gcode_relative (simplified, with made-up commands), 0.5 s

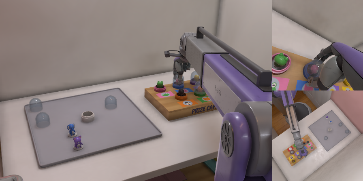R 499 -697 77, 0 0 -100, 55 -84 0, 43, tips 15 15 122, 24 73 123, 6 74 123, -8 28 64, -17 31 57. Base. Camera 60 447 605, 44 -78 -43, -87 -49 0

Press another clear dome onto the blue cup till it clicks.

G91 G1 X-0.5 Y1.4 Z-9.7 A0.0 B0.0 C0.0 S26.9
M100 (thumb) 2.6 24.0 -11.2
M100 (index) -1.0 -14.2 -3.9
M100 (middle) -0.8 -13.1 -6.1
M100 (little) 1.0 0.0 1.0
